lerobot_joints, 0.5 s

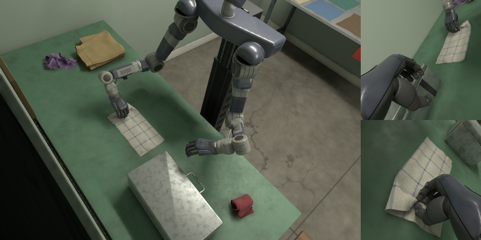R joints 19 37 -15 54 45 -96 -98, 513 -190 813, 0 -2 -100, -6 100 -2, 7, tips 16 40 120, 21 61 123, 4 63 123, -13 63 122, -28 65 109. L joints 59 21 -16 99 67 -105 -66, 419 308 973, 22 -26 -94, -61 72 -34, 45, tips 14 -17 124, 21 -77 125, 4 -77 125, -13 -77 122, -28 -79 110. Torso joints 636. Base. Camera 936 664 2041, -43 -40 -80, -77 63 10
{"right_j1.pos": 18.8, "right_j2.pos": 36.8, "right_j3.pos": -15.1, "right_j4.pos": 54.0, "right_j5.pos": 44.5, "right_j6.pos": -95.6, "right_j7.pos": -98.1, "right_grip.pos": 7, "right_thumb_x.pos": 16.3, "right_thumb_y.pos": 40.1, "right_thumb_z.pos": 120.2, "right_index_x.pos": 20.5, "right_index_y.pos": 60.5, "right_index_z.pos": 122.9, "right_middle_x.pos": 3.8, "right_middle_y.pos": 63.0, "right_middle_z.pos": 123.2, "right_ring_x.pos": -12.6, "right_ring_y.pos": 63.0, "right_ring_z.pos": 121.9, "right_little_x.pos": -28.1, "right_little_y.pos": 65.2, "right_little_z.pos": 109.3, "left_j1.pos": 59.1, "left_j2.pos": 20.6, "left_j3.pos": -16.1, "left_j4.pos": 98.9, "left_j5.pos": 66.9, "left_j6.pos": -105.4, "left_j7.pos": -65.9, "left_grip.pos": 47, "left_thumb_x.pos": 14.4, "left_thumb_y.pos": -16.8, "left_thumb_z.pos": 124.2, "left_index_x.pos": 21.1, "left_index_y.pos": -77.0, "left_index_z.pos": 124.9, "left_middle_x.pos": 3.6, "left_middle_y.pos": -77.2, "left_middle_z.pos": 125.3, "left_ring_x.pos": -12.7, "left_ring_y.pos": -77.3, "left_ring_z.pos": 121.6, "left_little_x.pos": -27.6, "left_little_y.pos": -79.2, "left_little_z.pos": 109.5, "t1.pos": 636.0, "forward.pos": 0.0, "left.pos": 0.0, "turn_left.pos": 0.0}

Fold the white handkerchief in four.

{"right_j1.pos": 18.5, "right_j2.pos": 36.6, "right_j3.pos": -15.2, "right_j4.pos": 53.7, "right_j5.pos": 44.3, "right_j6.pos": -95.0, "right_j7.pos": -98.1, "right_grip.pos": 0, "right_thumb_x.pos": 17.5, "right_thumb_y.pos": 56.0, "right_thumb_z.pos": 114.4, "right_index_x.pos": 20.5, "right_index_y.pos": 49.8, "right_index_z.pos": 120.5, "right_middle_x.pos": 4.6, "right_middle_y.pos": 55.0, "right_middle_z.pos": 122.1, "right_ring_x.pos": -12.6, "right_ring_y.pos": 57.9, "right_ring_z.pos": 122.0, "right_little_x.pos": -27.4, "right_little_y.pos": 60.0, "right_little_z.pos": 109.3, "left_j1.pos": 59.0, "left_j2.pos": 20.6, "left_j3.pos": -16.1, "left_j4.pos": 98.8, "left_j5.pos": 66.9, "left_j6.pos": -105.4, "left_j7.pos": -65.9, "left_grip.pos": 47, "left_thumb_x.pos": 14.5, "left_thumb_y.pos": -16.6, "left_thumb_z.pos": 124.2, "left_index_x.pos": 21.1, "left_index_y.pos": -77.1, "left_index_z.pos": 124.9, "left_middle_x.pos": 3.6, "left_middle_y.pos": -77.3, "left_middle_z.pos": 125.3, "left_ring_x.pos": -12.7, "left_ring_y.pos": -77.5, "left_ring_z.pos": 121.6, "left_little_x.pos": -27.6, "left_little_y.pos": -79.4, "left_little_z.pos": 109.5, "t1.pos": 635.9, "forward.pos": 0.1, "left.pos": 0.1, "turn_left.pos": 0.0}
